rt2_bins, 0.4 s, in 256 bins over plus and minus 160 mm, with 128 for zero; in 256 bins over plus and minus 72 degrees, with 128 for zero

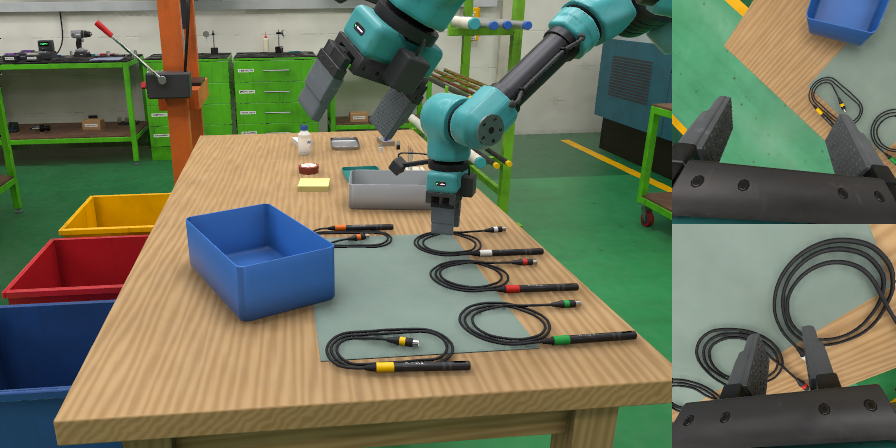R 715 -178 63, -1 -1 -100, -37 -93 1, 36. L 885 223 331, 51 -18 -84, -74 -60 -31, 94. Camera 883 912 445, 3 -94 -33, -100 -2 -1

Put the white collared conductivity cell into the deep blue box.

0 129 128 97 128 128 130 158 128 128 128 128 128 128 0
